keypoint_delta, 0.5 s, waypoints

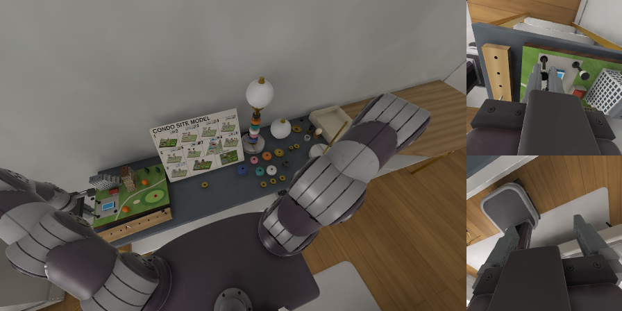R 299 729 246, 1 100 1, 100 -1 9, 94. L -622 782 222, -1 100 1, -34 -1 94, 13. Base. Camera 868, 0 83 56, 100 0 0

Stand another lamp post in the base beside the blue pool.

R500500501501501498501501498 L500506501504500486496500510 B500499500
